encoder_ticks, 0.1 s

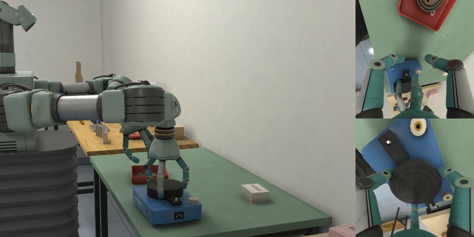R joints 97 39 -102 111 -117 96 -82, 464 -172 75, 0 2 -100, 56 -83 -1, 100, tips 0 -55 146, 51 30 146, -51 30 147. L joints 89 24 -84 123 -143 109 104, 453 26 124, 31 -14 -94, 73 67 14, 50, tips 0 33 146, 29 -17 147, -29 -17 147. Torso joints 303. Base. Camera 114 -1424 489, 29 94 -16, 96 -30 0
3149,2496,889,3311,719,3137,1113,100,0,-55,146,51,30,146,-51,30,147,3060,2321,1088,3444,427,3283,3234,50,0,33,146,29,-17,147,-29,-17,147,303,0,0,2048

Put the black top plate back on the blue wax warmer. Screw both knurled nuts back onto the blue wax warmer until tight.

3143,2496,891,3307,722,3134,1115,85,1,-28,143,13,8,137,-12,11,139,3060,2322,1088,3444,426,3283,3234,50,0,33,146,28,-17,147,-28,-16,147,303,0,0,2048
